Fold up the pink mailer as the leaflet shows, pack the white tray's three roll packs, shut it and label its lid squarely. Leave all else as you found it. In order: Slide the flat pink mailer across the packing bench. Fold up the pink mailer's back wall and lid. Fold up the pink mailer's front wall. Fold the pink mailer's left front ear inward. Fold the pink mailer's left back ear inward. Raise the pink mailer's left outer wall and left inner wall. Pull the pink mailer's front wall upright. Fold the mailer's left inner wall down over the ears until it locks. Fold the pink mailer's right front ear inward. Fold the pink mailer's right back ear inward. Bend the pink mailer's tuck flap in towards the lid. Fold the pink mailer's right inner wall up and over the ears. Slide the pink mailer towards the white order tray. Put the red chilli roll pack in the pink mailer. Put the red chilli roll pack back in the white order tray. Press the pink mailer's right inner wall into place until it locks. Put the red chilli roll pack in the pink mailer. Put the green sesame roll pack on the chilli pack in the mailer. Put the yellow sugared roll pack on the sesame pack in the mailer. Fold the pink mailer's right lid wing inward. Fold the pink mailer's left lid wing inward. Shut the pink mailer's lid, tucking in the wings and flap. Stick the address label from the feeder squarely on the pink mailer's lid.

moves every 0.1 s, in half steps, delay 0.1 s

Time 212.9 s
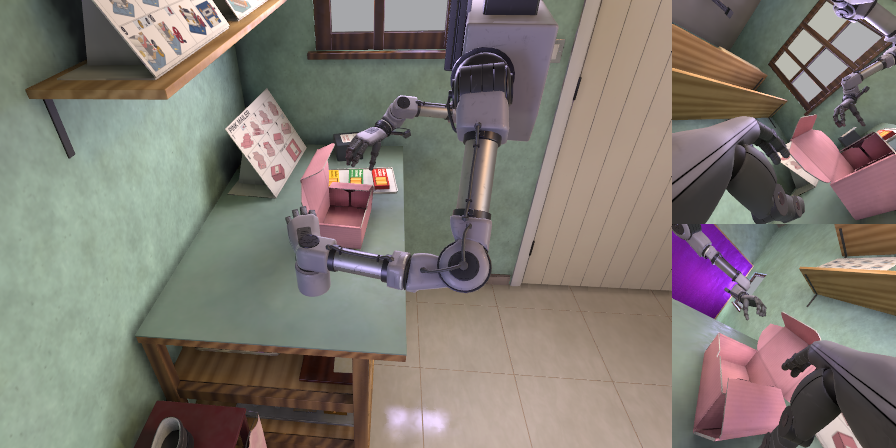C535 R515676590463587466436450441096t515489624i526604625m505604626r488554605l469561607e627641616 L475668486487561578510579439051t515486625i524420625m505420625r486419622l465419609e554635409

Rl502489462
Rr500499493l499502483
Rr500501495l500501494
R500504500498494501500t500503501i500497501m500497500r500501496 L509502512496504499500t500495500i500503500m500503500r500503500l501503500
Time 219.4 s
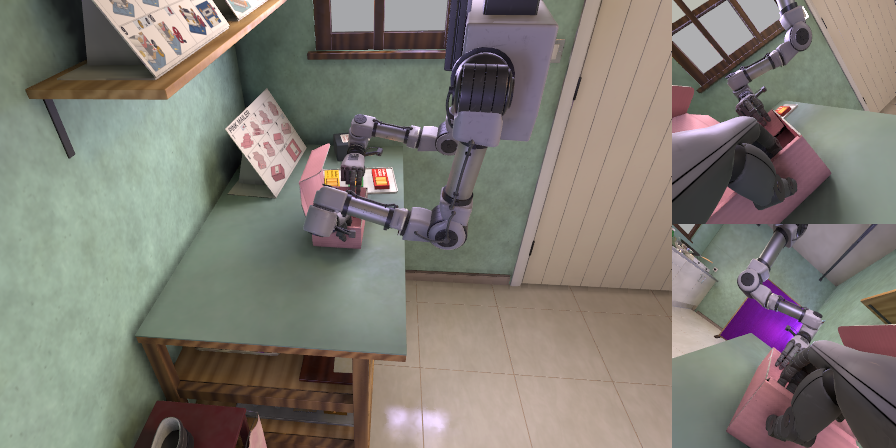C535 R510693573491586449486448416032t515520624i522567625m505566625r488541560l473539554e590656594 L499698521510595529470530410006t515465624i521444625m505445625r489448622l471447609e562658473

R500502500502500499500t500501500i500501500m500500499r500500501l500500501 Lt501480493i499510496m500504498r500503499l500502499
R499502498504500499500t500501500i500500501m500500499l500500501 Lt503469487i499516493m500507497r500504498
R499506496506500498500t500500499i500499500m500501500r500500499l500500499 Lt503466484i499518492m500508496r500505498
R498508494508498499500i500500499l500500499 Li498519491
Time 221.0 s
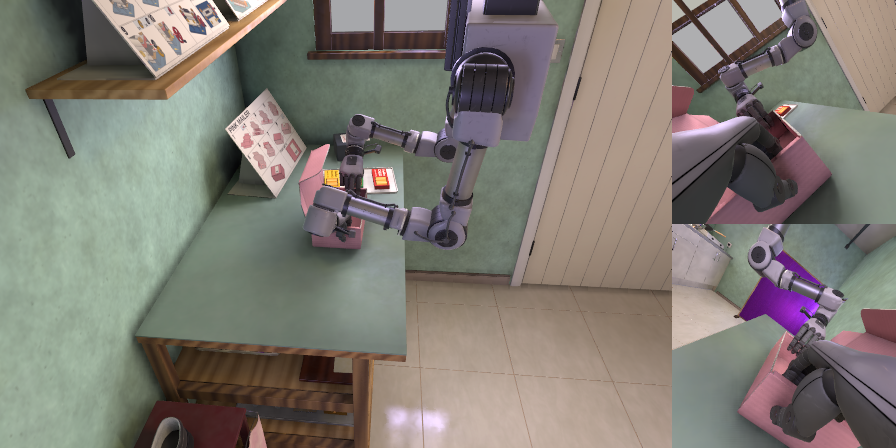C535 R509697573496595470485470406012t515531623i521557623m505557623r489541560l473538555e587657584 L499698521510595529470530410008t515467624i521443625m505445625r489448622l471447609e562658473

R498502501516500496500t503529488i499488496m500488496r500501498l500501498 Lt500501500i500496500m500496500r500496500l499496500
R500500506516500496500t504532486r500501498l500501498 Lt500505499i501493500m500492500r499492500l499494500
R501498508514500497500m500488495 Lm500492500r499492500l498490500
R503500508510500498500r500501499l500501499 Lt500502500i500497500r499492500l499493500
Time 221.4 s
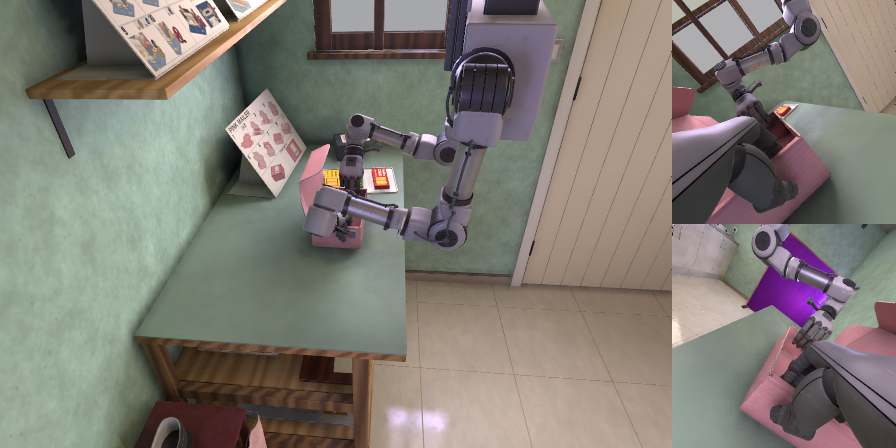C535 R509697574497598482485482403010t515531624i521555623m505555623r488542557l473539552e585657578 L499698521510595529470531410015t515469624i522439625m505440625r488443622l470442609e562658473

Rm500489495 Ll499495500
R500502500 Lr500498500
hold
hold
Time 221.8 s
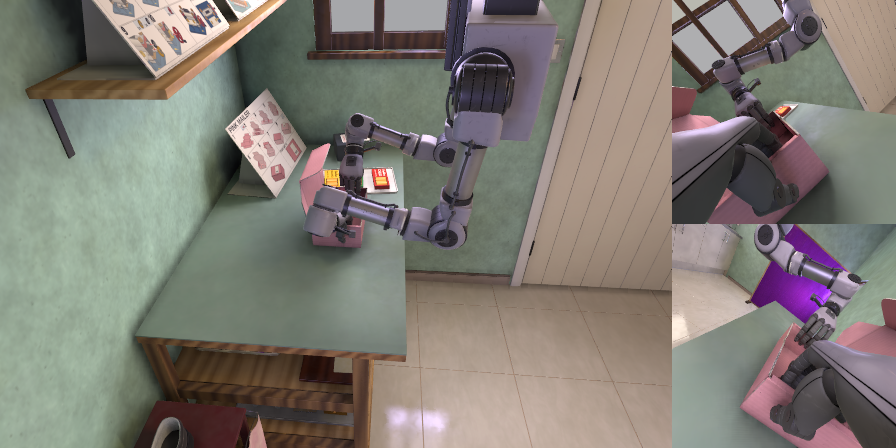C535 R510697575498599486485486402010t515531624i521555623m505555623r488543556l472540551e585657577 L499698521510595529470531410021t515472624i522435625m505435625r488435622l468434609e562658473

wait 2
R500506500t503530487i499491496m500491496
R500510500t502524491i500494498m500494498
R500514500t502520493i500496499m500496499
R500516500t501517494i500497499m500498500
Rt501513496i500497499
R501512497t500511497m500497500
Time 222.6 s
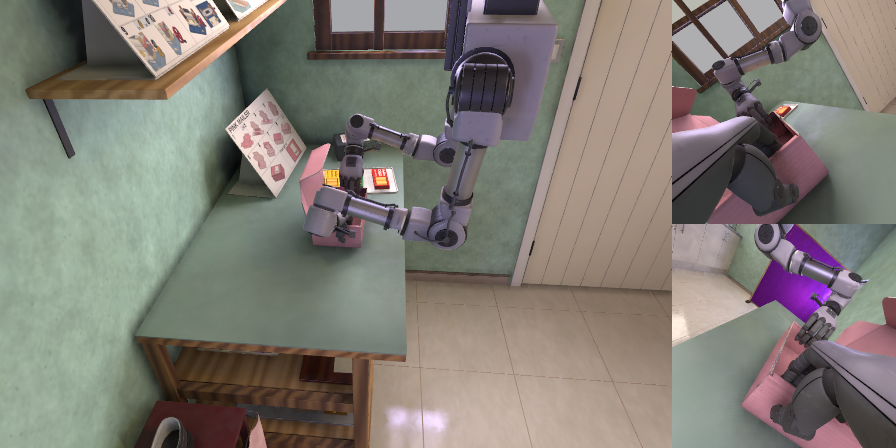C535 R510698575498599486485486402011t515532623i521557624m505557624r488543556l472540551e585657577 L499698521510595529470531410021t515472624i522435625m505435625r488435622l468434609e562658473

Rt500509498m500496499
Rt500508498
Rt500511497i500494499m500494498
Rt502522492i499489496m500489495r500500501
Rt503530487i499485494m500485493
R501510497
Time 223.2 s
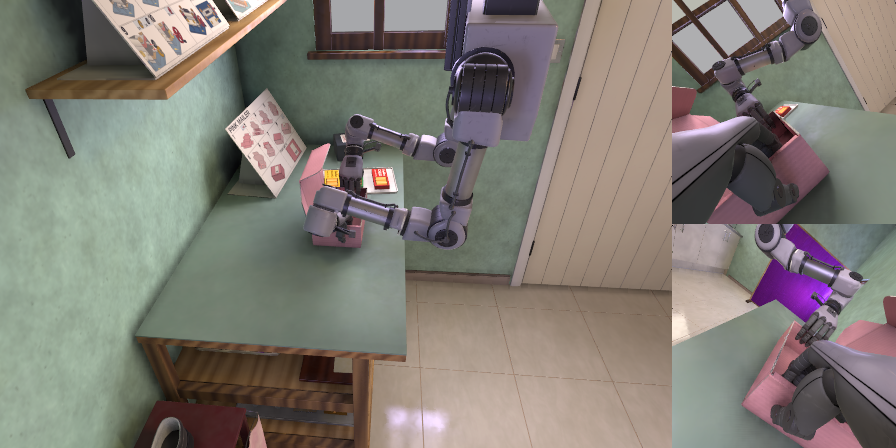C535 R510698575498599487485486402010t515532623i521557624m505558625r488543556l472540551e585657577 L499698521510595529470531410021t515472624i522435625m505435625r488435622l468434609e562658473

R501512497t503530487i499484494m500485493
hold
Rt503530487r500500499
hold
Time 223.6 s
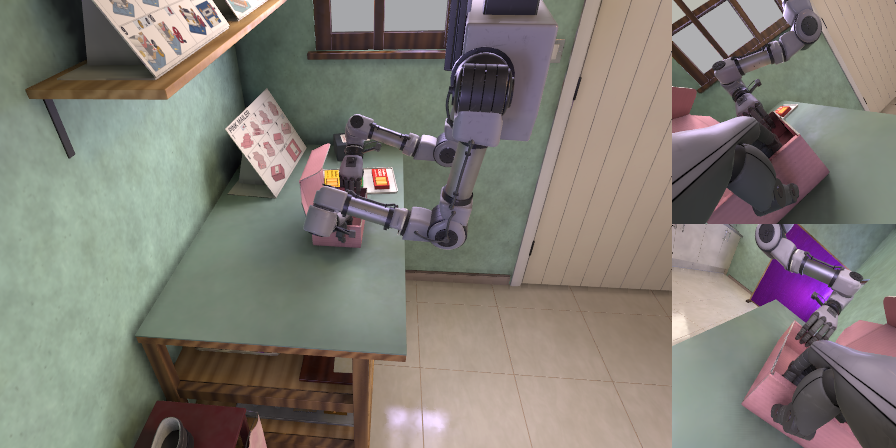C535 R510698575498599487485486402009t515533623i521556624m505557624r488543556l472540551e585657577 L499698521510595529470531410021t515472624i522435625m505435625r488435622l468434609e562658473

hold
hold
hold
hold
R501514497t502524491i499490496m500491497
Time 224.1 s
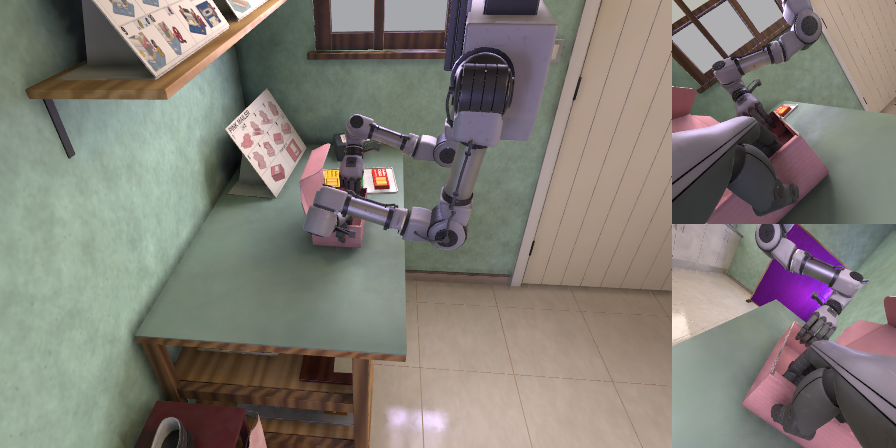C535 R510698575498599487485487402008t515533623i521556624m505556624r488543556l472540551e585657576 L499698521510595529470531410021t515472624i522435625m505435625r488435622l468434609e562658473

Rt501518494i500493497m500495498
R501516497t502513496i500495498m500494497
Rt501510498i500496499m500495498
Rt501508498i500497499m500496498
R501516497t501507499i500498500m500497499
Rt501506499
Rt500506499i500499500m500498500
Rt500505499m500499500r500499502
R502518499t500503500i500501500r500499503l500500501
Rt500502500r500499504l500499502
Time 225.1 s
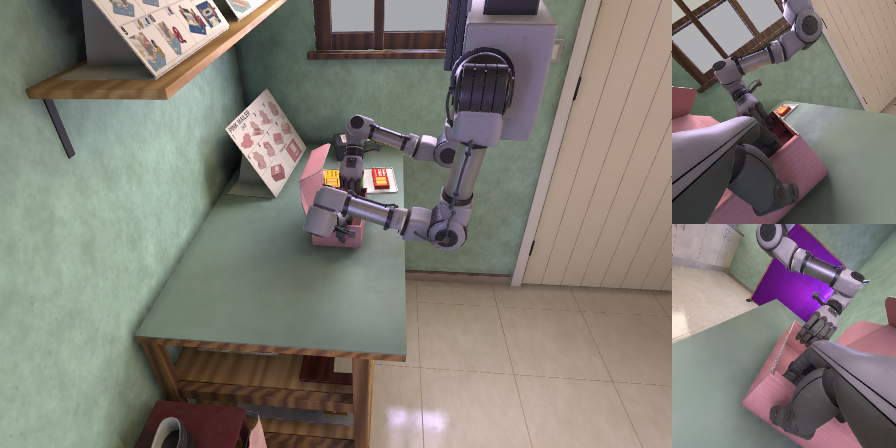C535 R509698575496599487485487402011t515530624i521556625m505556625r488543554l472540551e585657576 L499698521510595529470531410021t515472624i522435625m505435625r488435622l468434609e562658473

Rm500499500r500498505l500499503
Rt500502499i500501500m500500501r500498506l500499503
Rt500501499r500498507
Rt500501500r500499507l500499502
R504520499m500500499r500499507
Rm500499499r500499507
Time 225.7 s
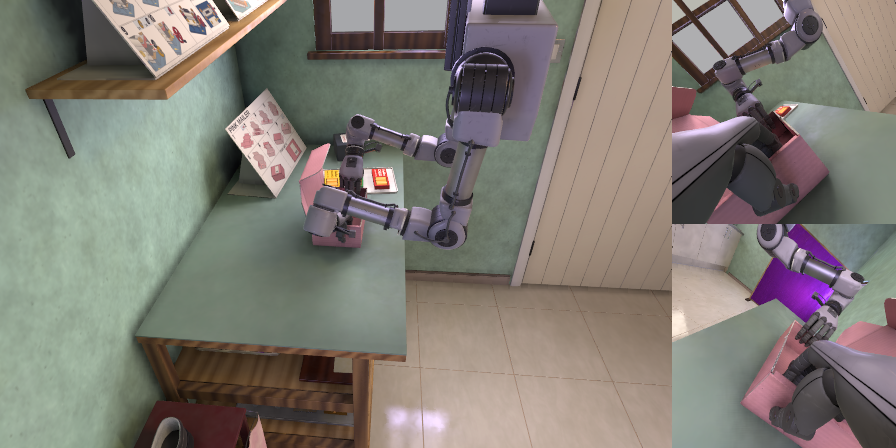C535 R509698575495599487485486402013t515529624i521558625m505557626r488541556l473538555e586657576 L499698521510595529470531410021t515472624i522435625m505435625r488435622l468434609e562658473

R504518499r500500503l500500501
R506514498t500501500r500500502l500501500
R506506498t500499500m500500501r500501500l500500499
R505496496494500494500i500501500m500501501r500499500l500500499
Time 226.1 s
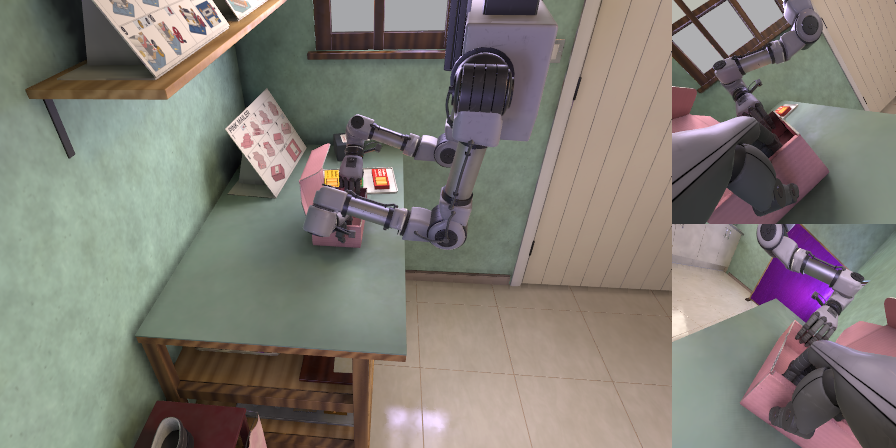C535 R509698575496599487485487402014t515529625i521558625m505557625r488542557l473538556e585658576 L499698521510595529470531410021t515472624i522435625m505435625r488435622l468434609e562658473

R504488494490500497500t500499500i500502500m500502500r500499500
Rt500499500i500502500m500502500
R499494498t500498500i500503500m500503500
hold
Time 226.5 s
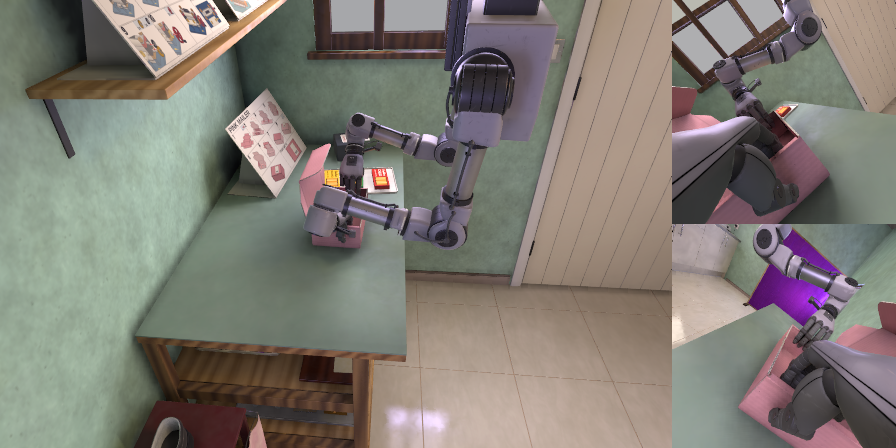C535 R510697574497599483485483403017t515527625i522560625m505559626r488541557l473538556e586658578 L499698521510595529470531410021t515472624i522435625m505435625r488435622l468434609e562658473

Ri500503501m500504500r500499503l500500502
Rt500501500i500503501m500504500r500499505l500500503
Rt500502500i500502500r500499506
R499494503498500501500i500502500m500502500r500500505 Lt500502500i500497500m500498500r500497500l499497500
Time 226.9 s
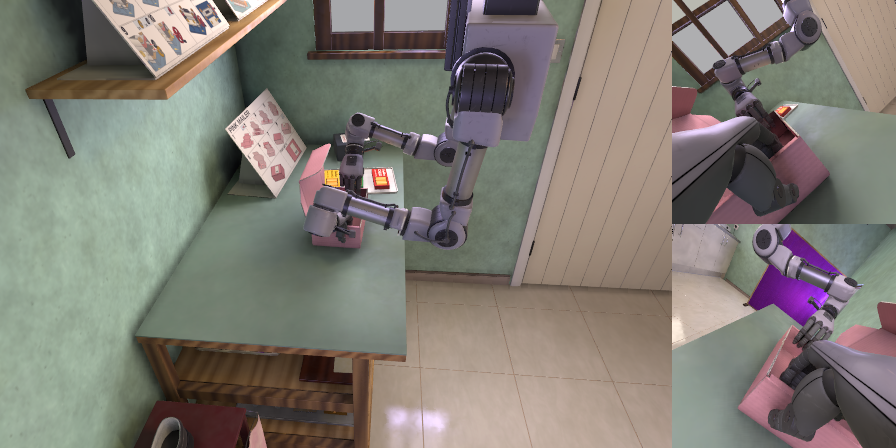C535 R510696574497598483485483403022t515527625i522564626m505564626r489540561l473538558e585657578 L499698521510595529470531410021t515472624i522435625m505435625r488435622l468434609e562658473

R504466511488502507500t500498500i500505500m500505500r500500504l500499501 Lt500504500i500496500m500496500r500496500l499496500
R511434524478504514500t500494500i501508500m500508499 L500492500502498499500t500502500i500498500m500498500r500498500l500498500
R520422533478512516500t500490499i501511499m500510499 L501454504506494498500t500504500i500496500m500496500r500496500l499496500
R522428532485522512500t500493500i501507500m500506500 L497414499510490498500t500505500i500495500m500495500r500495500l499495500
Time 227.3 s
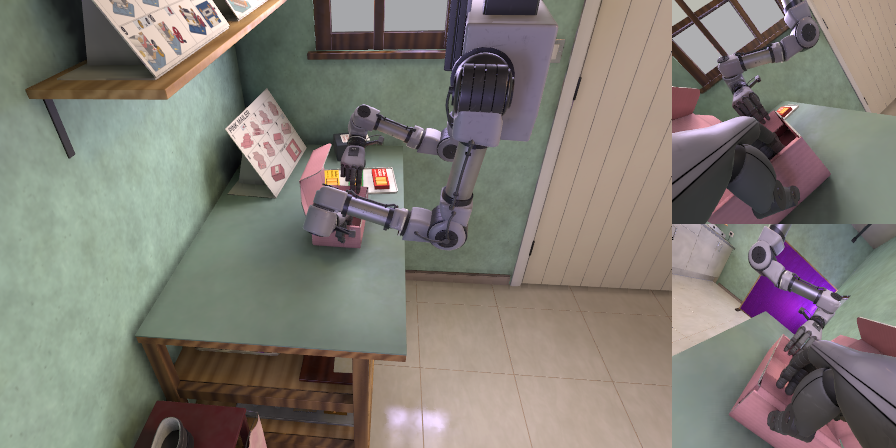C535 R511687577490596474484473405033t515523625i523571626m505571625r489540566l473537559e590657586 L499696521510595530471532410027t515474624i522432625m505432625r487432622l467431609e562658472

R524452530491532505500t500497500i500502500 L490406484518488498500t500504500l499496500
R523472534496538501500 L481420466528488494500
R524486538501540497500t500501500 L470444447534484494500
R524492538502540495500 L460462430535478496500
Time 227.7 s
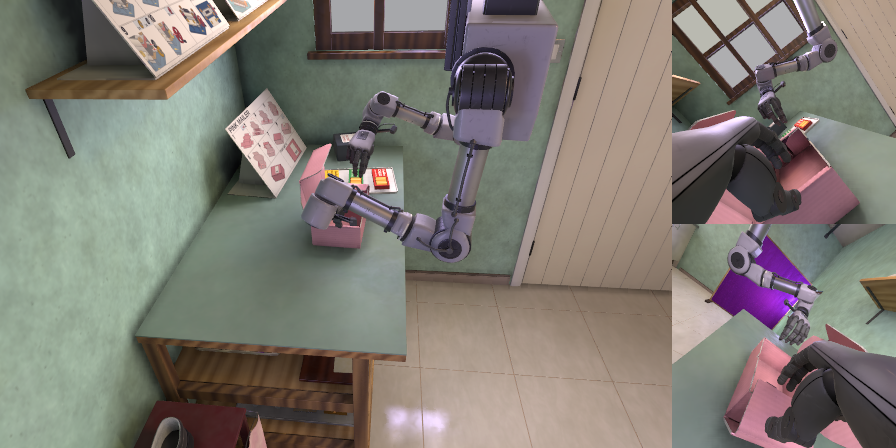C535 R515678584481595473464468412043t515518625i523575625m505575626r489540566l473537559e606653603 L496679518509589544479545413036t515478624i523427625m505427625r487427622l466427609e561658461

R523496539502540495500 L452472420533472497500
R523500539504538494500 L450478416533472497500
R521502539505538492500 L451482418531472497500
R519506540505538492500 L448482417532470499500
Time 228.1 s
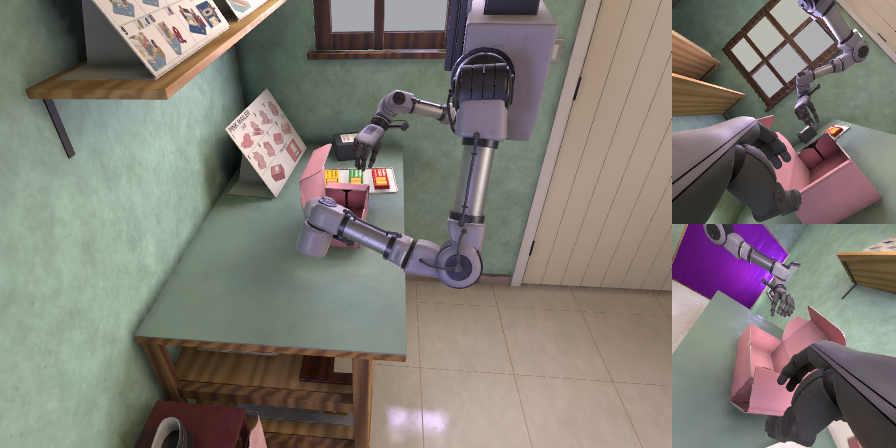C535 R520677593479596481440473425042t515518625i523575625m505575626r489540566l473537559e621645613 L486672503501577564495564423036t515479624i523427625m505427625r487427622l466427609e557649428

R521508541505538492500 L448480415532470499500
R520508537505534492500 L453484423527472499500
R513506525504522494500 L467490450519482500500
L484496480
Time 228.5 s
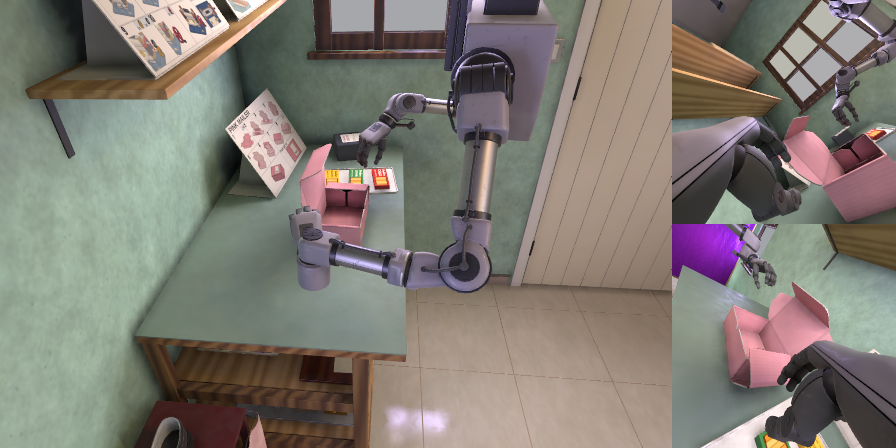C535 R524679601482598490421479442042t515518625i523575625m505575626r489540566l473537559e630639617 L476668487488563577510578438036t515479624i523427625m505427625r487427622l466427609e554636410

hold
hold
R500500500
hold
Rt500499500i500502500
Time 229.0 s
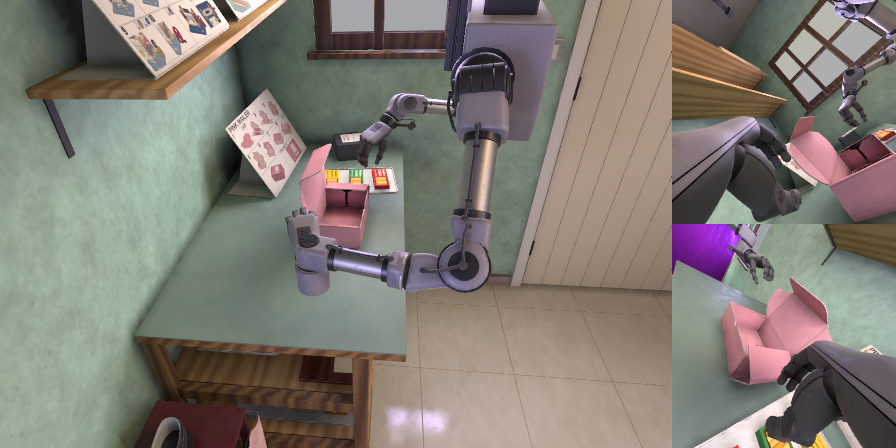C535 R524679601482598490421480443042t515518625i523575625m505575626r489540566l473537559e631639617 L475667486487561578510579440036t515479624i523427625m505427625r487427622l466427609e554635409

Rt500493501i501509502m500505501r500499505l500500501
Rt500482501i502518502m500515501r500502526l501497514
Rt500475499i502525499m500524500r498529551l499511539
Rt500477498i502517498m500524499r496557548l492543546
Ri501511497m500516498r495556525l487563526
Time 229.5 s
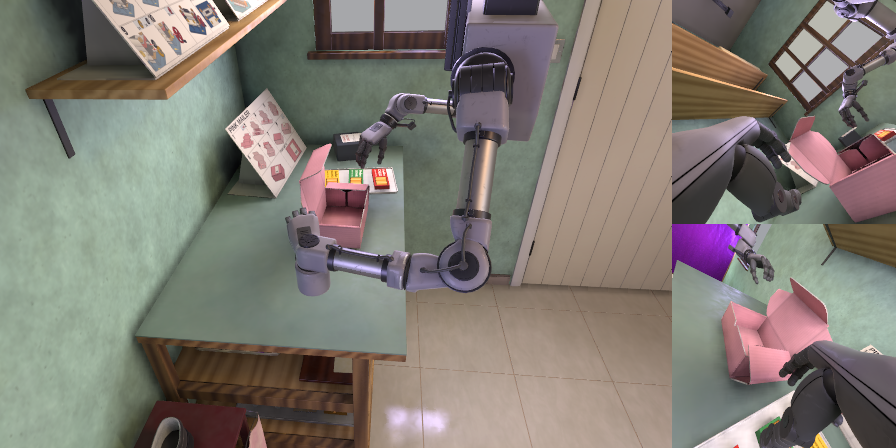C535 R524679601482598490421480443076t515501626i525595627m505591627r489544597l474535579e631639617 L475667486487561578510579439036t515479624i523427625m505427625r487427622l466427609e554635409

Rm500507499r497537503l490547505
Rr498517498l495524494
Rl498508496
Rl499505498
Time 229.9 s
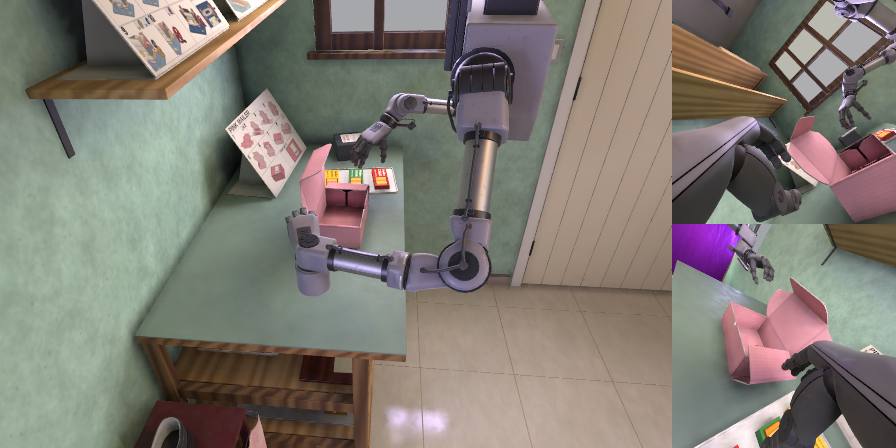C535 R524679601482598490421480443096t515488623i526603625m505606625r484604622l461597606e631639617 L475667486487561578510579439036t515479624i523427625m505427625r487427622l466427609e554635409

Rl500501500
hold
Rl500501500
hold
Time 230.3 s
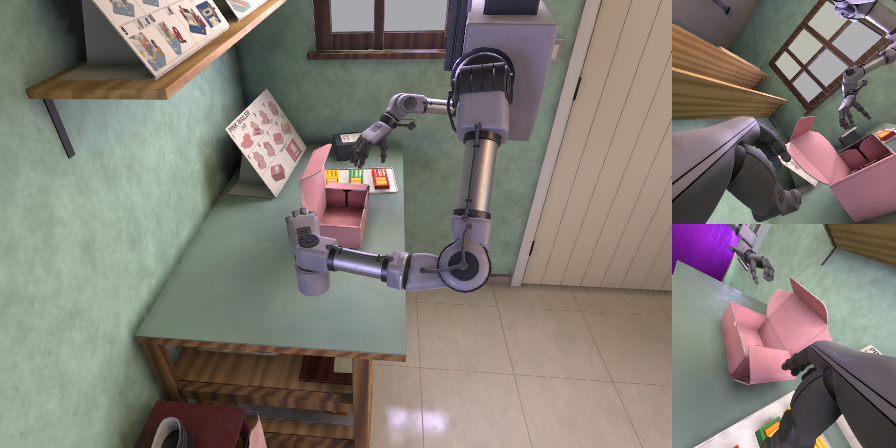C535 R524679601482598490421480443096t515488623i526603625m505606625r484606622l460601604e631639617 L475667486487561578510579439036t515479624i523427625m505427625r487427622l466427609e554635409

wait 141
Rr501489501l500499501
Rr504458494l505478506
Rr505437467l511448495
Rr503451448l512441467
Rr501480459l507464451
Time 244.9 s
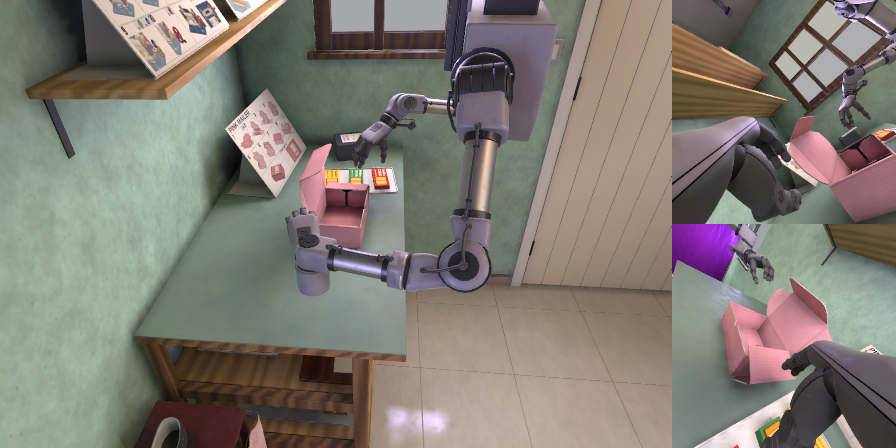C535 R524679601482598490421480443096t515488623i526604625m505606625r488560612l466573609e631639617 L475667486487561578510579439036t515479624i523427625m505427625r487427622l466427609e554635409

Rr500497481
Rr500499493l500500488
Rr500500495l500501497
hold
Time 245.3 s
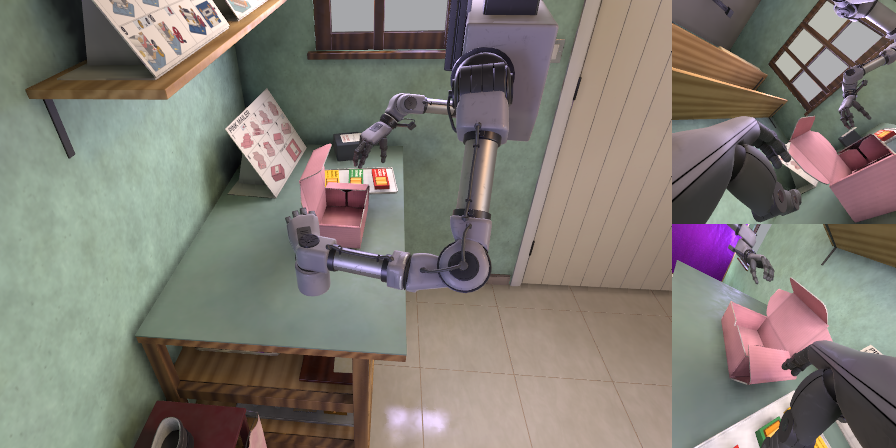C535 R524679601482598490421480443096t515488623i526604625m505606625r489539570l473537561e631639617 L475667486487561578510579439036t515479624i523427625m505427625r487427622l466427609e554635409

hold
hold
R493504498491488505500t500507502i500499501m500499500 L523508534489510500500t500499500m500501500r500501500l500502500
R487508494483476511500t500510502i500495501m500495500 L543516567478520499500i500499500m500499500r500503500
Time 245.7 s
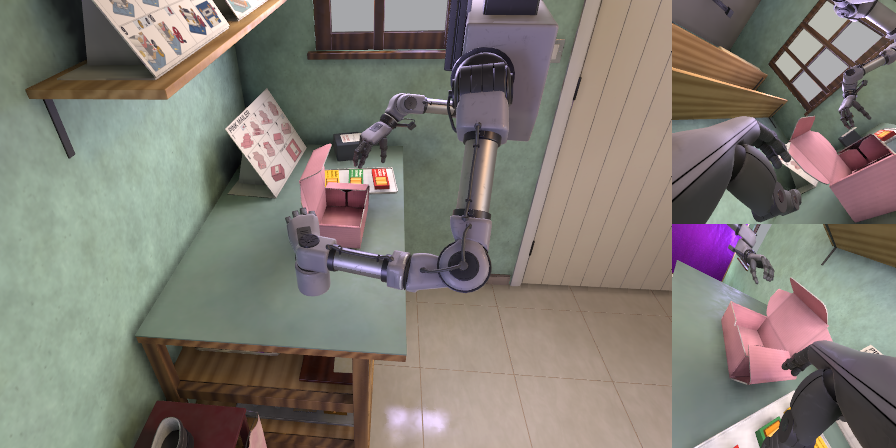C535 R524679601482598490421479442096t515488623i526604625m505606625r489540566l473537560e631639617 L475668487487562577510579439036t515479624i523427625m505427625r487427622l466427609e554635409

R485508499479470514500t500512501i499492500m500492500 L552520590475526501500t501494499i500502500m500501500
R484508497480470516500t500511500i499491500m500490500 L551520588473526501500t500499500i500501500r500501500l500501500
R483510493478470516500t500503500i499491500m500490500 L551518582471526502500i500499500m500500501
R483510493478470516500t500503500i500496500m500495500 L550518580471526502500t500495500i500502500m500502500
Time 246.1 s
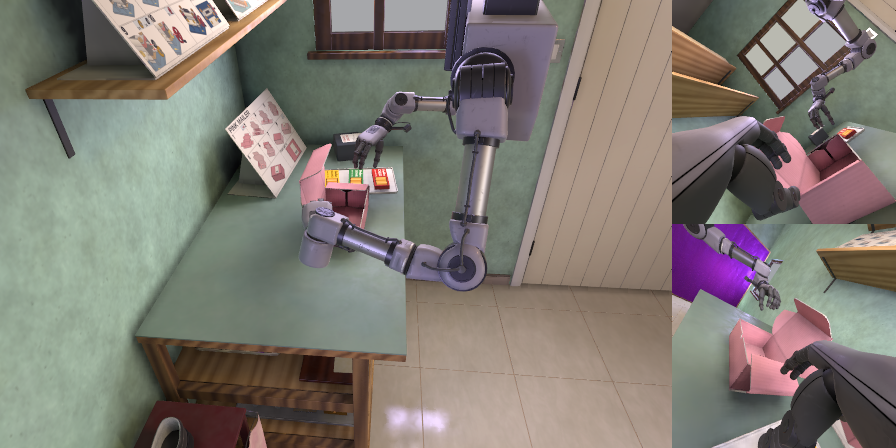C535 R520681599476593473437464431078t515503625i525594625m505596625r489540566l473537560e626636624 L487672504500575566497566425032t515476624i523428625m505428625r487429622l467429609e557646422

R483510493478468514500t500502500i500496500m500495500 L548522580470524500500t500500501i500501500m500501500
R483510493478468514500t500503500i500501500m500499500 L542528574470522500500t500498500m500502500r500501500
R481514488478468514500t500508500i500497500m500496500r500501498l500500498 L532536554467516503500t500503500i500501500
R482516485477470513500t500501500i500499500m500498500r500501500l500500499 L518544532466510506500
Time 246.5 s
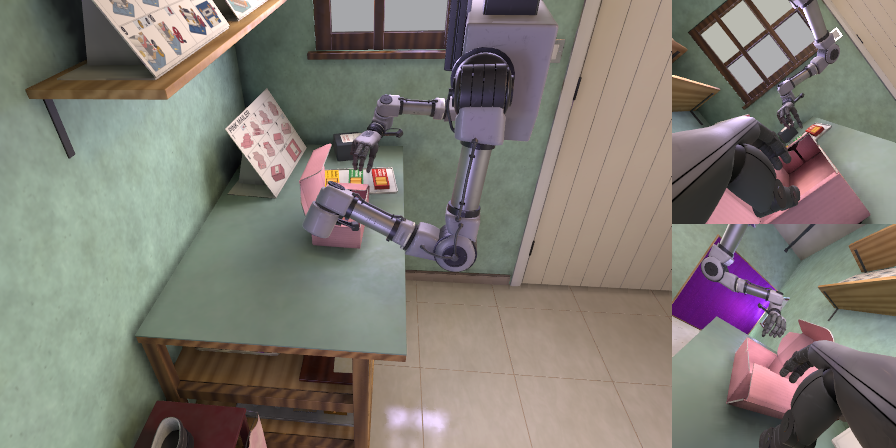C535 R517683597475586455455449427071t515504625i524590626m505591625r489540566l473537560e616640623 L496677517508586551485552416030t515474625i523429625m505429625r487429622l467429609e562657451

R483522476476470511500t500505500i500497500m500497500r500500499 L509556514472504504500
R485528471476470511500t500497500i500500499m500499500r500500501l500500501 L504564505480502503500t500499500m500502500r500502500l500502500
R484540457477468508500i500501500 L500568500488500502500t500499500m500501500
R482546445479470506500i500501500 L500566500492500503500t500495499i500502500m500502499r500505500l501505500
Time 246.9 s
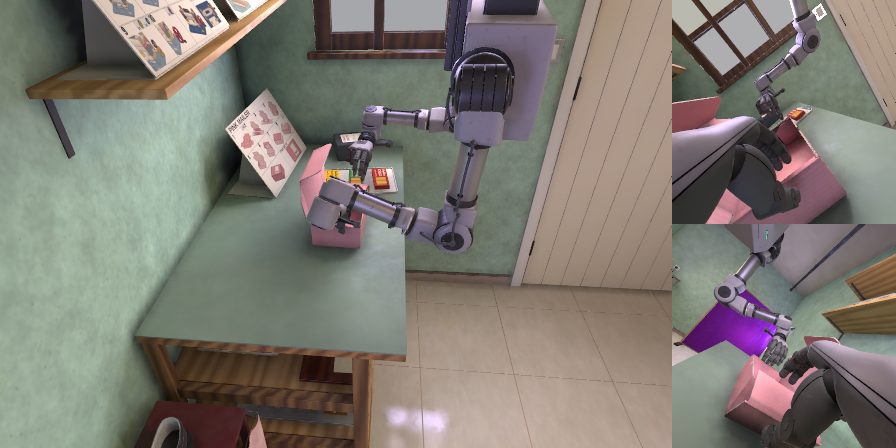C535 R514688591480573434479431430066t515508625i524588625m505588625r489540566l473537559e600647616 L498690521508594532479533408030t515476624i523430625m505431626r487431622l467430609e565658469

R486528454486480503500 L499540498t500499500i500500501m500502500r500501500l500501500
R494508472 Lt500497500i500503500m500505500r500503500l501503500
R501500491 Lt500497500i500505500r500505500l501504500
Li499506500m500505500
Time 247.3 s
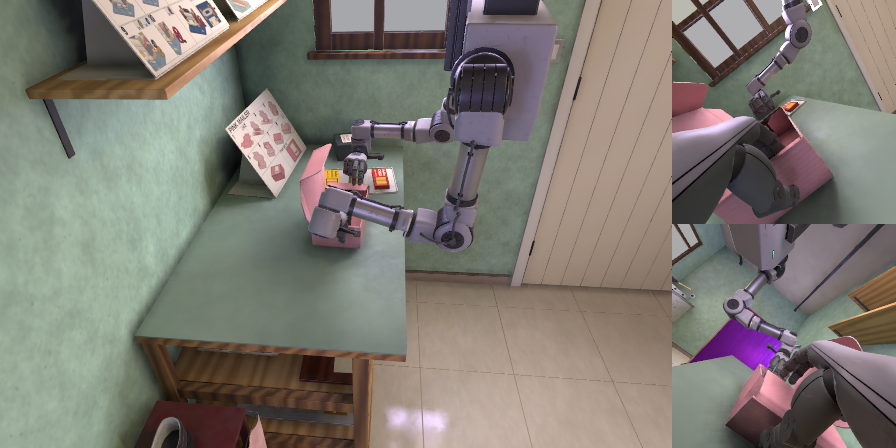C535 R512692583487566426489425435068t515506625i524589625m505588625r489540566l473537560e587651607 L498697521507595531479531407024t515473624i522432625m505435625r488435622l468433609e565658471

Lt500497500i500505500m500505500r500505500l501504500
Lt500497501i499505500m500505500r500505500l501504500
Li499506500m500505500r500505500l501504500
Lt500496500i499505500m500505500r500505500l501504500
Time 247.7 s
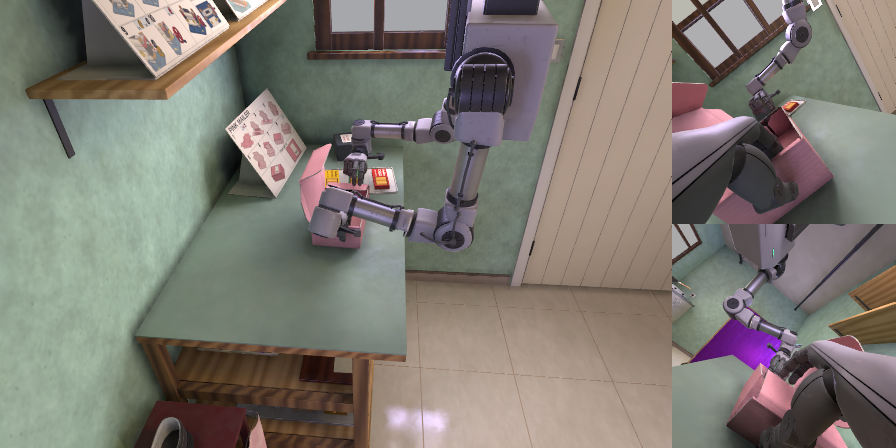C535 R512692583487567427489425434068t515506625i524589625m505588625r489540566l473537560e587651607 L498697521507595530479531407014t515469625i522439626m505441625r488441622l469439609e566658471

Lt500494500i499506500m500505500r500506500l501504500
Lt500494500i499506500m500506500r500501500l501505500
Lt500499499m500500499l500499500
Lt501487495i500506497m500503498r500503499l500501500
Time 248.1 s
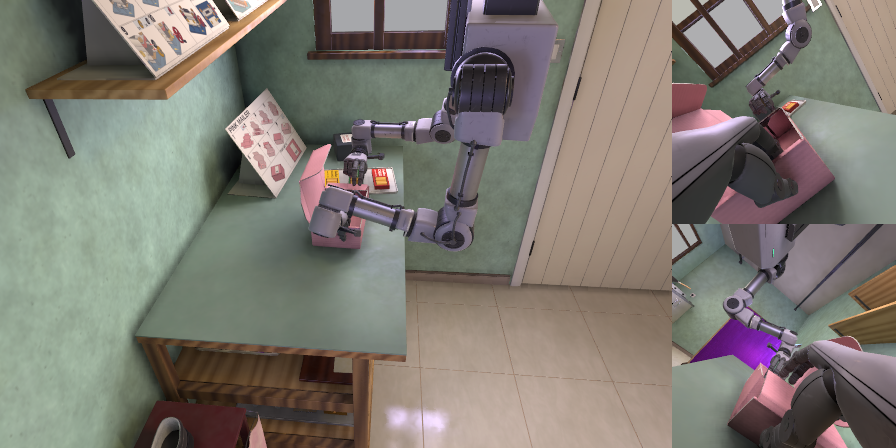C535 R512692583487567427488426434068t515506625i524589625m505588625r489540566l473537560e587651607 L498697521507595531479531407007t515467626i521444626m505445626r489445622l470443610e566658471

R499498498t500501500i500498500m500498500 Lt502474489i499512494m500506496r500504498l500502500
R498498494502500499500t500503500 Lt504464483i499517491m500509495r500505498l500502499
R497496486506500498500t500510500i500495501m500495500r500500498l500500498 Li499518491m500510495r500505498l500503499
R496496476514500497500t500502500i500497500m500498500r500499500l500501500 L500502500i498519491
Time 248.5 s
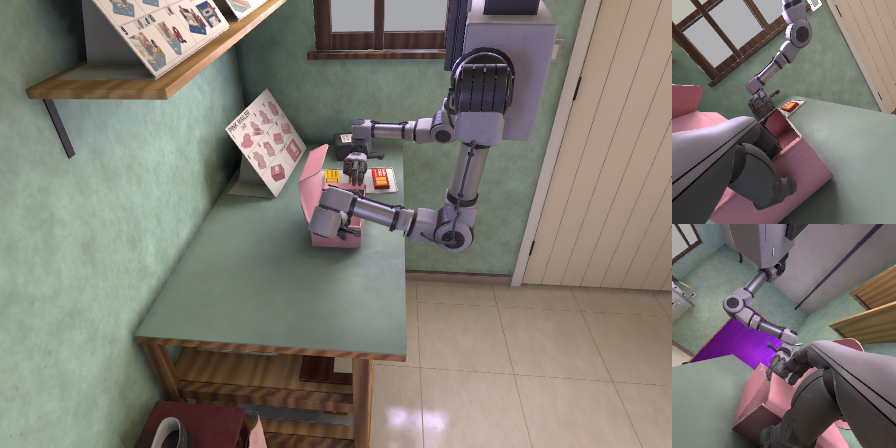C535 R512692582487568427488426434064t515507625i524587625m505586625r489540566l473537560e587651607 L498697521507595530479531407004t515464624i521444626m505445625r489446622l470443609e566658471

R495496470520500497500t500502500m500498500l500500501 L500504500l500501500
R494496466526500495500t500507499i500496499m500496499r500500498l500500499
R495500468528500494500t501511499i500495500m500495499r500500497l500500497
R495502468528500496500t501513499i500494500m500494499r500500497
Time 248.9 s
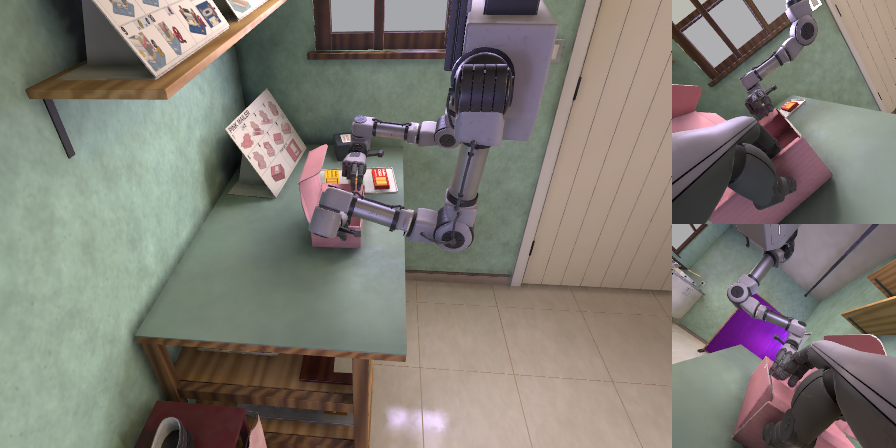C535 R511692577490578439486438423054t515513624i524582625m505582625r489540564l473538559e590653602 L498698521507595530479531407004t515464624i521444625m505445625r489446622l470444609e566658471

R496506472528500496500t500497500i500501500m500501500r500500502l500500502
R496508476526500497500t499493500i500502500m500502501
R495512481524500496500t499494500i500500501m500500501
R497516486519500495500i500498500
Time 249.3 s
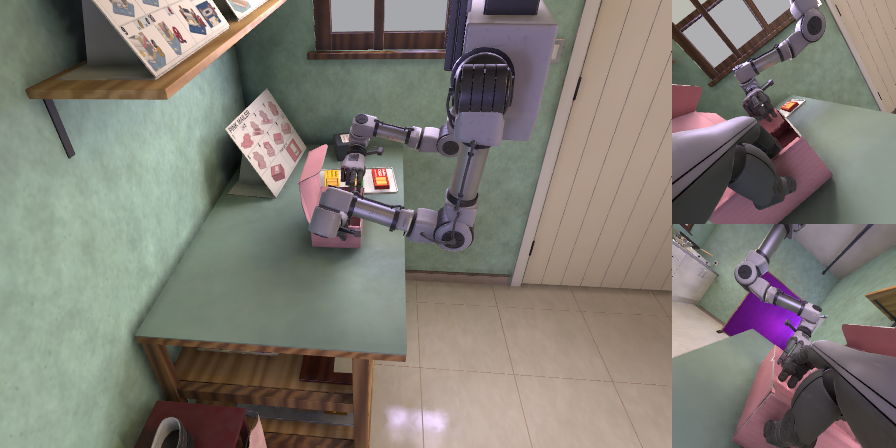C535 R510693572492589455485454413054t515512624i524581625m505581625r489540565l473538559e590656592 L498698521506595530479531407004t515464624i521444625m505445625r489446622l470444609e566658471

R499518492516500496500
R500514500510500498500i500496499m500496500
R501508502i500495500m500495500
R501506504502500499500m500495500
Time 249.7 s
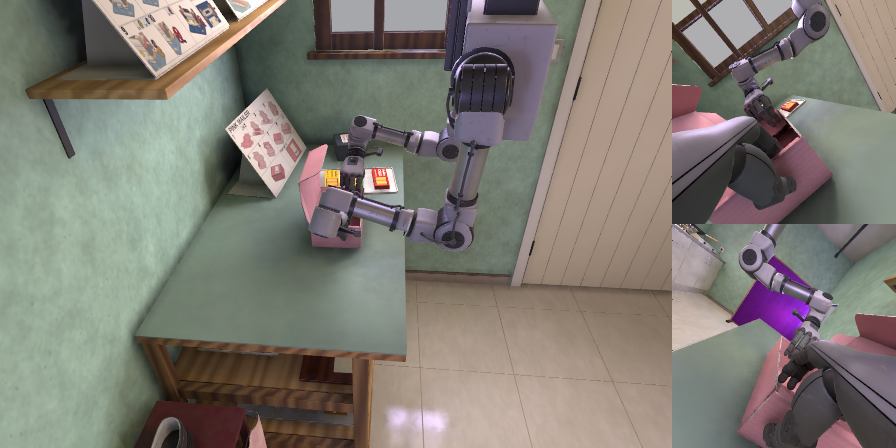C535 R510696571493593464483463408051t514511624i523577625m505577625r489540565l473538560e589657585 L498698521506595530479531407004t515464624i521444625m505445625r489446622l470444609e566658471

R501506504504500499500i500496500m500495500
R502506506t501509500m500497499l500500499
R503508508504500499500r500500499l500500498 Lt504468485i498520491r500505498l499502500
R503506508506500498500t501509500i500497500m500496499 Ll499502500
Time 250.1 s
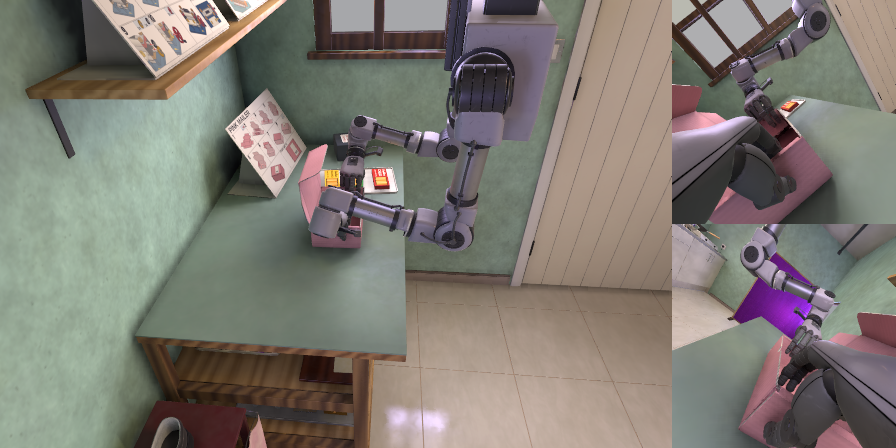C535 R510696572493594466484465408045t515514624i523573625m505574625r489541565l473538559e589657585 L498698521506595530479531407004t515464624i521444626m505445625r489446622l470444609e566658471

R503506508506500498500i500496499m500495499 Ll499502499
R503504508505500496500t500507499i500495499m500495499r500499499l500500499 Ll499503499
R503504508507500495500t500507499m500495499 Li498521490l499502499
R505504507508500497500i500496500m500495499r500499499 Ll499501500
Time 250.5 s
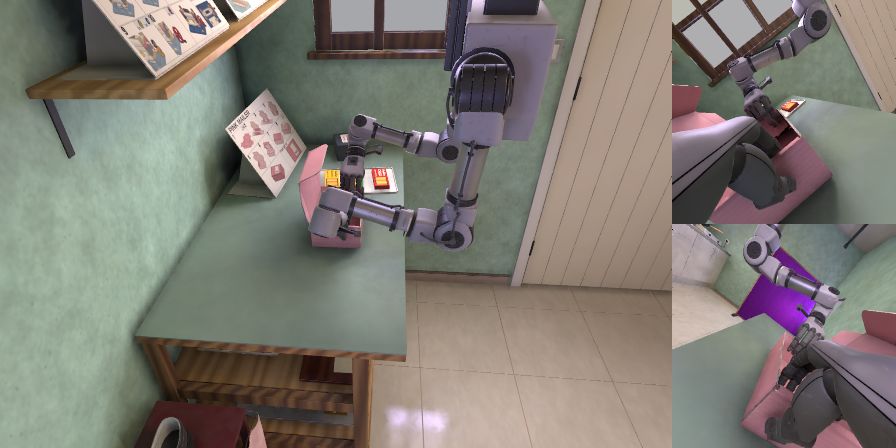C535 R510697573494595471484470406039t515518624i523571625m505572625r489541563l473538557e588657583 L498698521507595530479531407004t515463624i521444626m505445625r489446622l470444609e566658472

R505504507508500497500t500505500i500496500 Ll499501500
R504502505508500497500t500505500i500496500m500495500 Ll499501500
R502500506509502497500i500495499m500495499 Ll499502500
R502500506509502497500t500504499i500495499m500494499 Ll499502500
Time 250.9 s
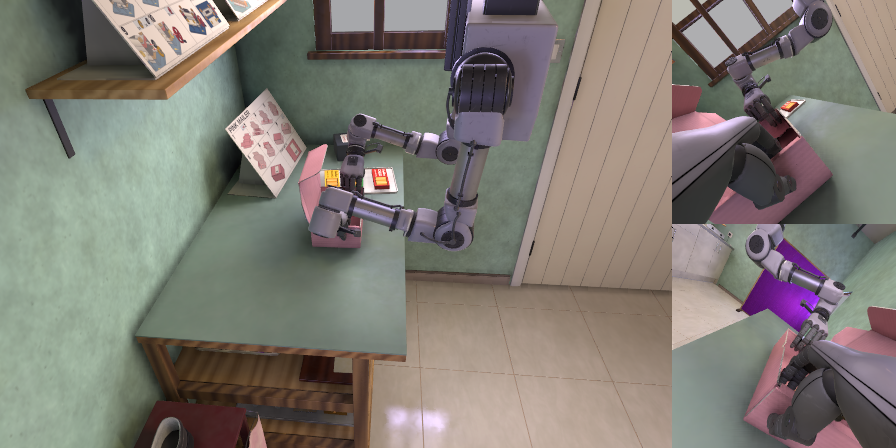C535 R510697573495597476483476404032t515522624i522569625m505570625r489541563l473538557e588657581 L498698521507595530479531407004t515463624i521444626m505445625r489446622l470444609e566658472

R502500506508500497500t501505499 Ll499502499
R502500510i500497500 Ll499503499
R502500512498500501500t501504500i500497500m500496499 Lt504469485l499502499
R502500512490500502500t500504500i500496500m500495499r500500499l500500499 Ll498501500
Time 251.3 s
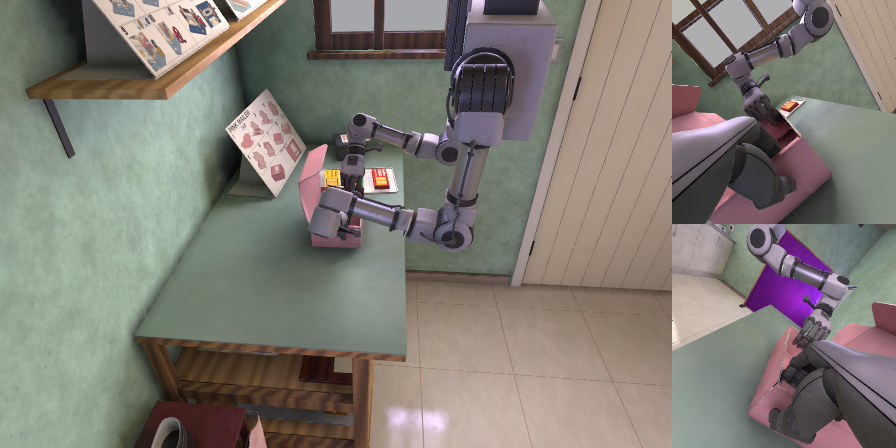C535 R510697575497598481483480403025t515527623i522566625m505567625r489541563l473538557e587658580 L498698521506595530479531407004t515463624i521444626m505445625r489446622l470444609e566658472

R503500508482500502500t500505499i500495499m500494499 Ll498501500
R502498506476500504500t500506499i499494499m500493499r500500499 Ll498501500
R502500506472500506500t500507499i499494499m500493498r500500499l500501499 Ll498501500
R501500508470500506500t501507499i499494499m500493498 Ll498501500
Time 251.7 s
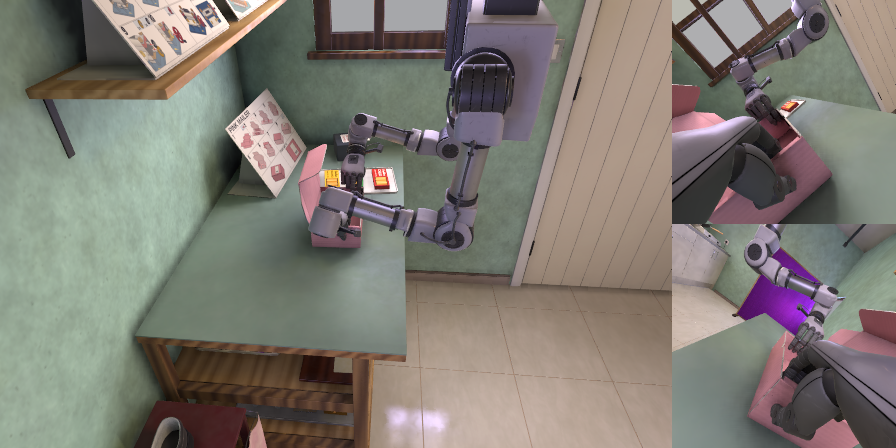C535 R511697576495595468483468407015t515533623i522562625m505563625r489541562l473538556e589657587 L498698521507595530479531407004t515463624i521444626m505445625r489446622l470444609e566658471

R500500506472500506500t501508498i499494499m500493498 Ll498501500
R499498504482500502500t501509497i499493498m500492497r500500499l500500499 Ll498502500
Rt501510497i499491498m500490497 Ll498502500
Rt501511497i499490497m500489496 Ll498502499
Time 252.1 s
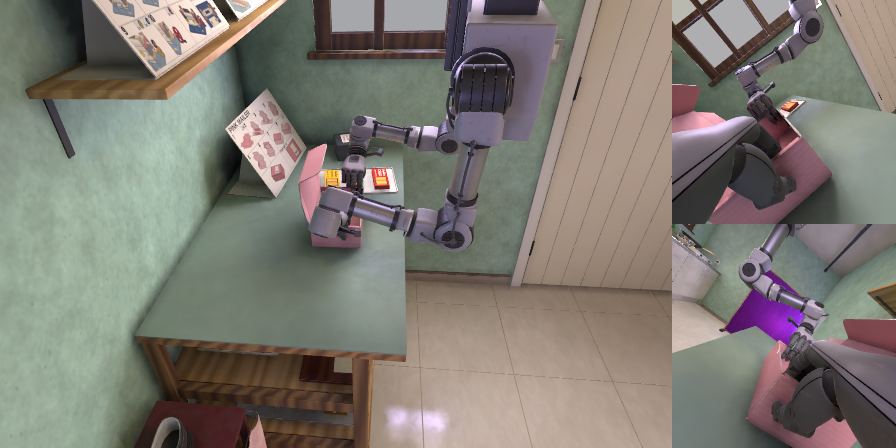C535 R511696576492588454485453413011t515536622i522561625m505562625r489541561l473539555e590656594 L498698521506595530479531407004t515463624i521444626m505445625r489446622l470444609e566658471

Rt501512496r500501499l500500499 Ll498502499
Rt502514495m500489495 Ll498501500
Ll498500500
R500500500503500501500t502516494i499489496m500488494r500500499 Ll498501500
R501500497515498499500 Ll498501500
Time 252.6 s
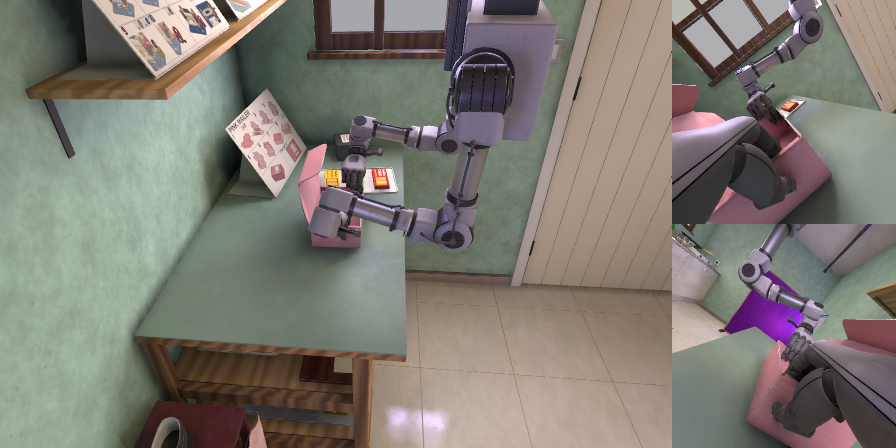C535 R511696576492588454485453413010t515535623i522560625m505561626r488542560l473539554e590655595 L498698521507595530479531407004t515463624i521444626m505445625r489446622l470444609e566658471

R501500496526496495500t502517494m500487494r500500499l500501499 Ll498501500
R498500494532496495500t503519493i499488495m500487494 Ll498501500
R498500494534496494500t503522492i499486495m500486494r500500499 Ll498502500
R500502494534496494500t503523490l500500499 Lt504469486l498502500
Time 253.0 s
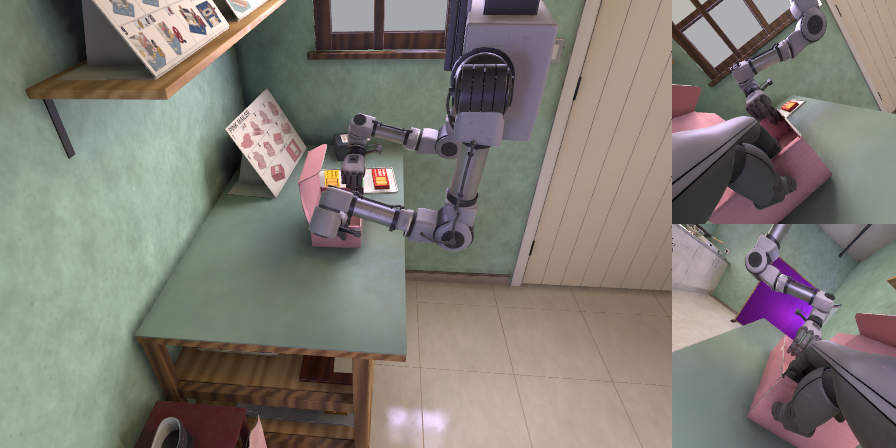C535 R511697576495595468486467406009t515535623i521558625m505559625r488542559l472539553e588657588 L498698521507595530479531407004t515463624i521444626m505445625r489446622l470444609e566658471

R498502494532498495500t503525489i499486495m500486494r500501499 Ll498502499
R499502498520500497500t503526488 Ll498502499
R500502500508500499500t503528488 Ll498502500
Rt504529487i499487495m500486494r500500499 Ll497500500
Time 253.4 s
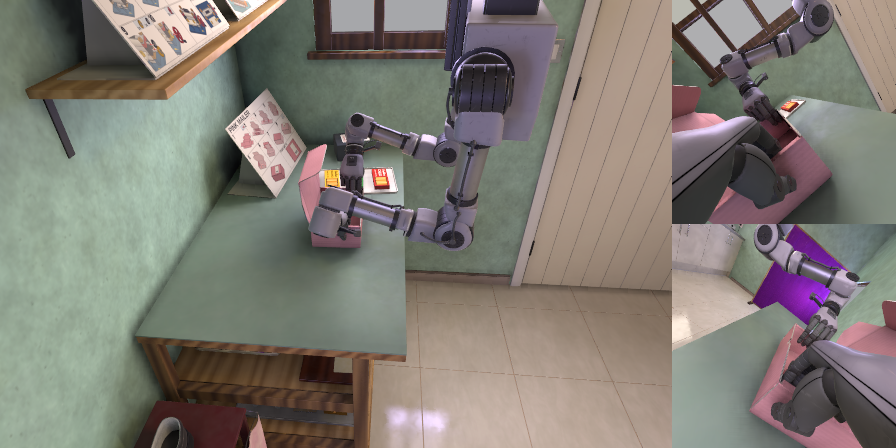C535 R510697575498599487486487402008t515534623i521557625m505558625r488542558l472539552e585657577 L498698521507595530479531407004t515463624i521444626m505445625r489446622l470444609e566658472

Rt504530485i499486494l500501499 Ll497501500
Ll497502500
Rt504531485i499485494m500485493 Ll497501500
R501502502498500501500 Ll497502500
R501502504485500501500 Lr500506497l497502499
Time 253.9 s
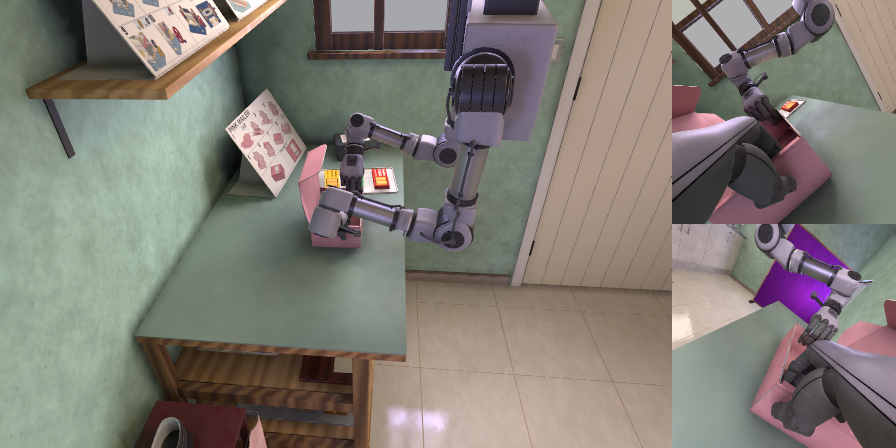C535 R510697575498599488487488402007t515535623i521557625m505558625r488542557l472540551e585657576 L498698521507595530479531407004t515463624i521444626m505445625r489446622l470444609e566658472

R503500508474500503500 Lt504470486l497502499
R503500509465500504500 Ll497501500
R503500508462500505500 Lr500505498l497500500
R503498508459500504500 Ll497500500
